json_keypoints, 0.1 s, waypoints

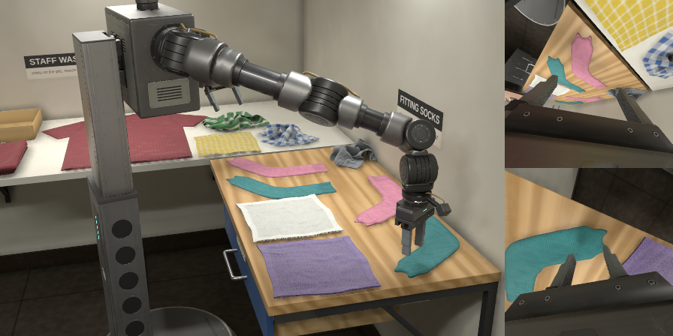R 504 -673 866, 0 0 -100, -92 -39 0, 51. L 403 321 1006, 19 -54 -82, 94 34 0, 110. Base. Camera -364 -1725 1608, 36 86 -37, 92 -40 -3
{"right": {"points": [503.6, -673.2, 985.6, 536.8, -659.3, 865.8, 471.2, -686.8, 865.5]}, "left": {"points": [379.3, 385.6, 1104.0, 463.7, 342.8, 1005.7, 341.5, 298.5, 1005.9]}, "base": [0.0, 0.0, 0.000]}

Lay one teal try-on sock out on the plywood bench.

{"right": {"points": [509.1, -672.0, 942.7, 542.2, -658.0, 822.8, 476.7, -685.7, 822.6]}, "left": {"points": [380.0, 386.1, 1103.7, 464.4, 343.3, 1005.4, 342.2, 299.0, 1005.7]}}
